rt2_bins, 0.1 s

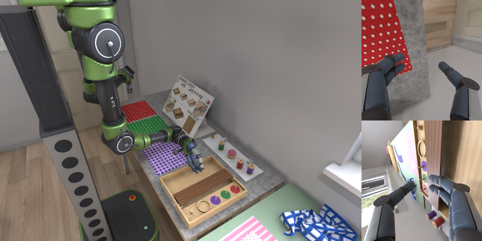R 386 -367 118, 2 -86 -50, -1 50 -86, 29, tips 0 -24 145, 12 22 147, -12 22 147. L 375 596 138, 8 37 -93, 21 90 38, 69, tips 0 44 146, 12 -43 146, -12 -43 146. Base. Camera -36 -910 837, 42 72 -56, 86 -50 0

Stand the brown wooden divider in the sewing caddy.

0 128 127 118 128 128 128 195 128 128 128 128 128 128 128 128 128 128 128 128 128 128 128 114 128 128 128 128 128 128 128 128 128 128 128 128
